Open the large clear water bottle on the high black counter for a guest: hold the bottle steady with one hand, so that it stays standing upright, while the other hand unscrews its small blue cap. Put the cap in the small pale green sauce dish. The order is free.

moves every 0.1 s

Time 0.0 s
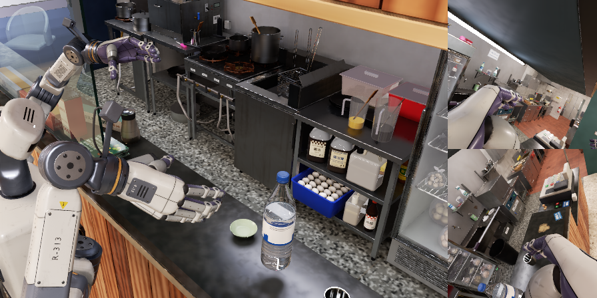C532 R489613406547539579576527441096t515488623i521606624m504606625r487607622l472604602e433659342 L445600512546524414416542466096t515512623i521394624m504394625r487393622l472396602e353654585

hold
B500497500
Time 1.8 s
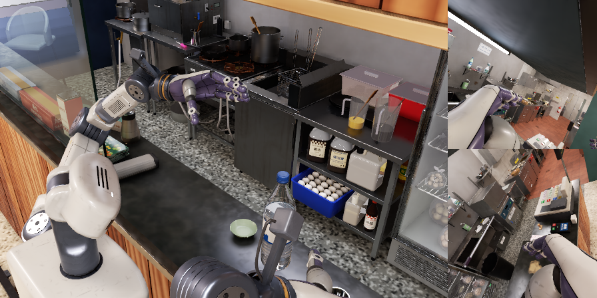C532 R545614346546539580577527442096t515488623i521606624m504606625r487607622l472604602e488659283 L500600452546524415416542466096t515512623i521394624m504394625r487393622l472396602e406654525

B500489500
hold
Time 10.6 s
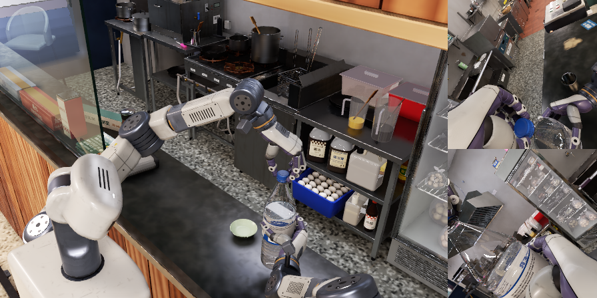C532 R539697475455500590590500545076t516504624i521595625m504595625r487595621l472595607e554647363 L540659474499600500404499527022t508472623i522436625m504434626r488441622l473439609e448647505

L500499500501446499500e488468488
L501500499500446500500
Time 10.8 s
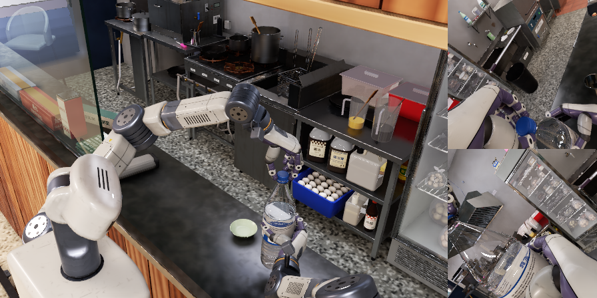C532 R539697475456500590590499544076t515504624i521595625m504595625r487595621l472595607e554647363 L540659474500600500402500481022t518472624i521434626m504436625r488441622l472439609e445641503

L501500500500446500500t504470488i499521492m501510496
L500500500500446500500e513473464
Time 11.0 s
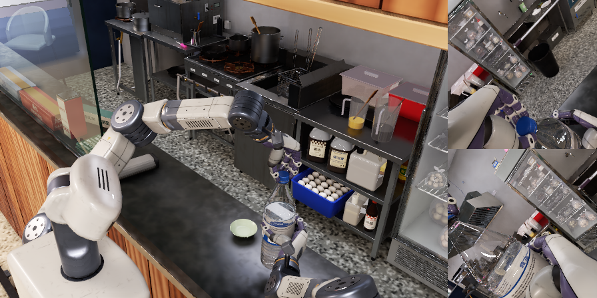C532 R539697475456500590590499544076t515504624i521595625m504595625r487595621l472595607e554647363 L540659475500600500416500446022t519472624i522434626m504436625r488441622l472439609e446635497

L500500500500446500500
L500499499501447500500
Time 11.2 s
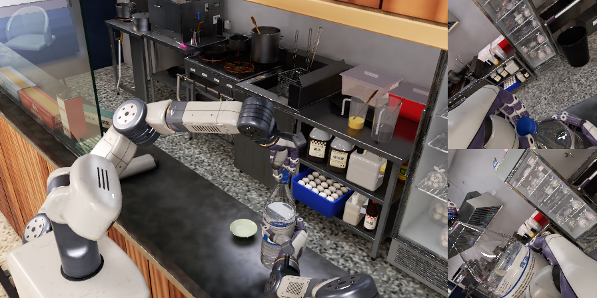C532 R539697475456500590590500544076t515504624i521595625m504595625r487595621l472595607e554647363 L540659475500600500442500418022t519473624i522434626m504436625r488441622l472439609e449630489

L501500499501449501500t501470489i498520493
L501500500500455501500e528501456
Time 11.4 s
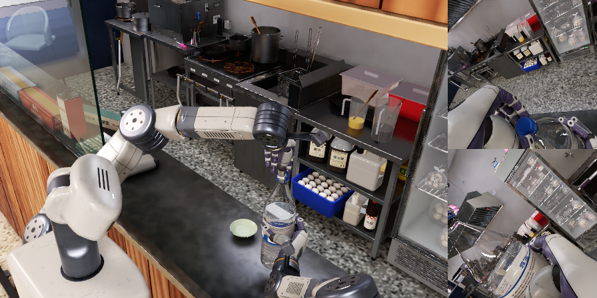C532 R539697475456500590590500544076t515504624i521595625m504595625r487595621l472595607e554647363 L540659474500600500474500403022t518473624i521434626m504436625r488441622l472439609e455629480

L500500500500465500500
L499500500500480500500
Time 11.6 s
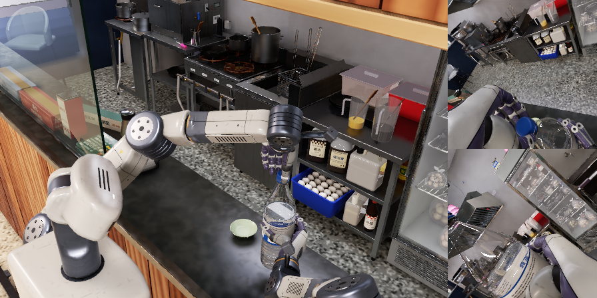C532 R539697475456500590590500544076t515504624i521595625m504595625r487595621l472595607e554647363 L540659474500600500496500400022t518473624i521434626m504436625r488441622l472439609e460630473

Rt500536495r501493501l500499501
hold
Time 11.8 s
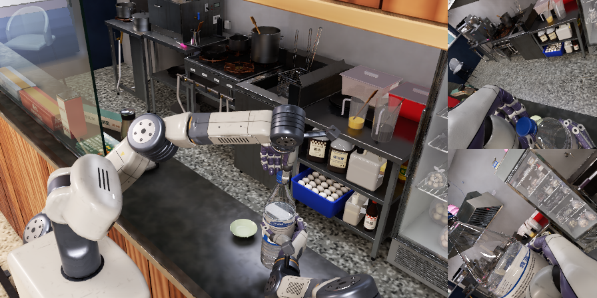C532 R539697475456500590590500544076t515504624i521594625m504595625r487595621l472595607e554647363 L540659474500600500499500400022t518473624i521434626m504436625r488441622l473439609e461631471

L500500500500500500500
Lt501469488
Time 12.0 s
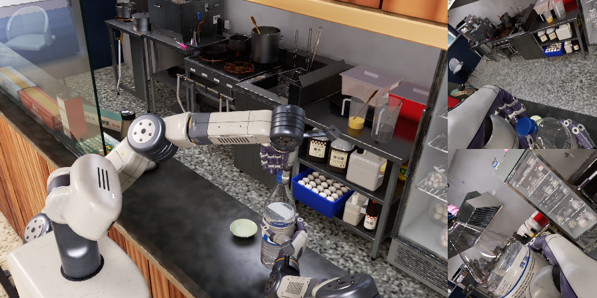C532 R539697475456500590590500544076t515504624i521594625m504594625r488595622l472595607e554647363 L540659474500600500499500400022t517473624i521434626m504436625r488441622l472439609e461631471

Lt501477492i499515495m500507497
Lt500492498i500505499m500502499
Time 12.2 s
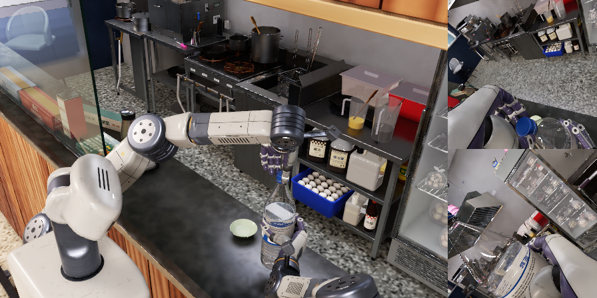C532 R539697475456500590590500544076t515504624i521594625m504594625r488595622l472595607e554647363 L540659474500600500499500400023t517473624i521434626m504436625r488441622l472439609e462631471

Lt501501500i500499500m500499500r500499500l500499500
L500500501500501500500t501503500i500497500m500497500r500496500l500496500
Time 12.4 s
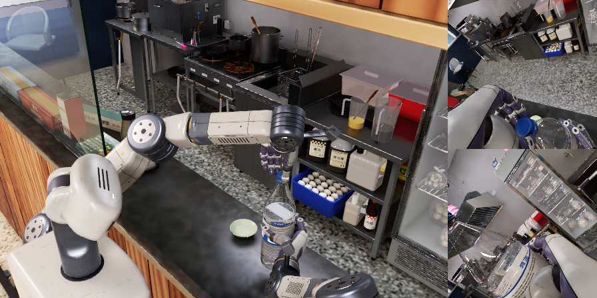C532 R539697475456500590590500544076t515504624i521594625m504594625r488595622l472595607e554647363 L540659474500600500499500400026t517475624i521433626m504435625r488440622l472438609e462631471

L500500501500503500500t501505500i500495500m500495500r500494500l500494500
L500500500500510500500t499505500i500494500m501493500r500488500l500488500
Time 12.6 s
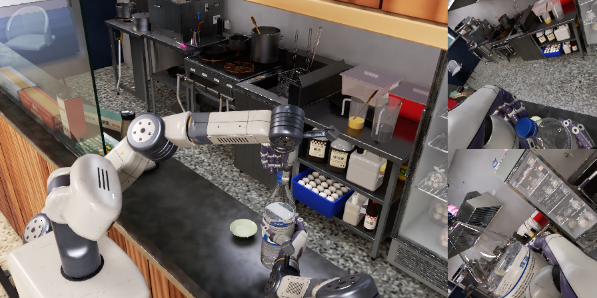C532 R539697475456500590590500544076t515504624i521594625m504594625r488595622l472595607e554647363 L540659474500600500497500400030t518477624i521431626m503433625r488437622l472435609e461630471

L500500500500519500500t498503500i500497500
L500500500500533500500t498500500m500498500
